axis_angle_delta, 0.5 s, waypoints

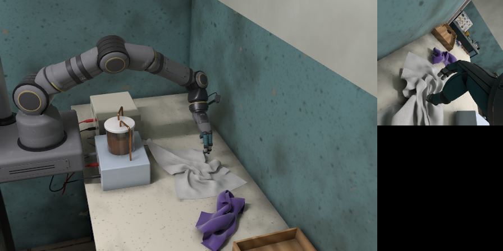R 567 -104 102, 0 0 -100, -9 -100 0, 50, tips 13 8 104, 18 70 105, 3 70 105. Base. Camera 139 -1168 836, 28 82 -50, 95 -31 4

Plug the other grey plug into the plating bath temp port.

position: -7.0 -6.1 -4.5; gripper: 5.0; thumb: 0.0 0.0 0.0; index: 0.0 0.0 0.0; middle: 0.0 0.0 0.0
